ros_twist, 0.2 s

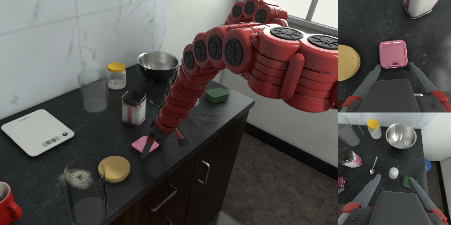R 688 -206 241, 50 -4 -87, -6 -100 1, 80. L 633 148 18, 32 0 -95, 0 -100 0, 80. Camera 127 736 735, 50 -64 -58, -75 -65 8

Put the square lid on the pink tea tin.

right_twist: {linear: {x: 0.000, y: 0.000, z: 0.000}, angular: {x: 0.00, y: 0.00, z: 0.00}}
right_gripper: {position: 0.080}
left_twist: {linear: {x: 0.027, y: 0.003, z: 0.001}, angular: {x: 0.00, y: 0.00, z: 0.00}}
left_gripper: {position: 0.080}
